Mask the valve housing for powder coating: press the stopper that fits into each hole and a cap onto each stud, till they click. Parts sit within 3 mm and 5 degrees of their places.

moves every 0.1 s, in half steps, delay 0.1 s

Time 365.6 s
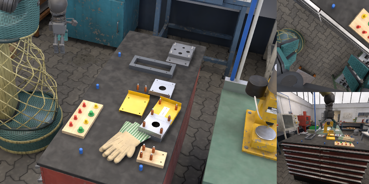C538 R419738633500600500503500400112e373600711

hold
B503500498
B510500492
R502500501 B520500483
B530499475
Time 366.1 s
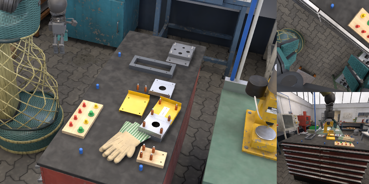C538 R420738631500600500500500400112e376600709

R503502499 B539499467
B546498462
R500500500 B554498456
B560497452
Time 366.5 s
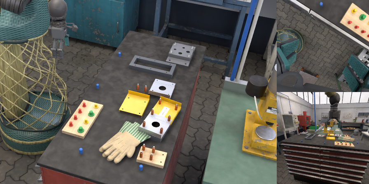C538 R421738618500600500489500401112e387600701

B564497447
R501502498 B567497446
B568497445
B568496444
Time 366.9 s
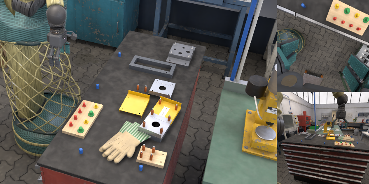C538 R422738600500600500473500404112e402600688

B566496445
B563497450
B558497455
B552498458
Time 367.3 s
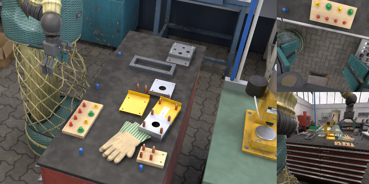C538 R421738584500600500460500408112e411600676

B545498464
B536499471
R499498502 B527499479
B517499487
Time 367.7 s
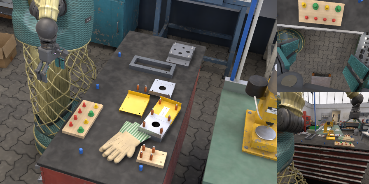C538 R418738572500600500450500413112e420600663

R502496505 B507499494
hold
hold
hold
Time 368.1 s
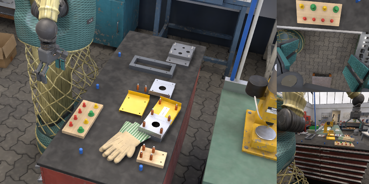C538 R419738572500600500449500414112e421600662

R501502498
hold
hold
hold
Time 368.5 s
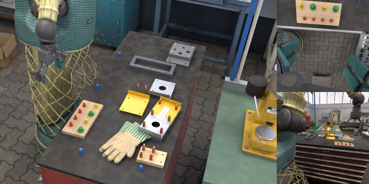C538 R418738572500600500449500414112e421600662

hold
hold
R512526507500496500460 B500500500
R523554512500492500460
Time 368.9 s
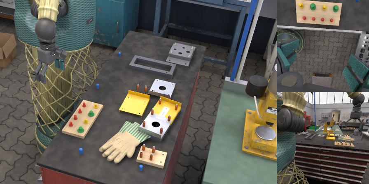C538 R418738572500600500449500414112e421600662

R533576515500490500460
R540590519500490500460
R541596522500490500460e523528444
R542594523498490499473e525532441
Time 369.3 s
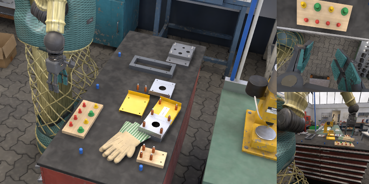C538 R427759576499600501457500410046e425606650

R542594523498490499500e522536437
R544588523501492498500e523538440
R560562532501492498500
R576534540498490499500
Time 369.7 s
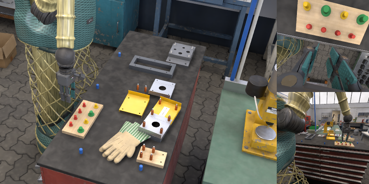C538 R435776581500600501462501408031e429612640

R578520541498490499500
R566522537500490500500
R541528522
R517528507
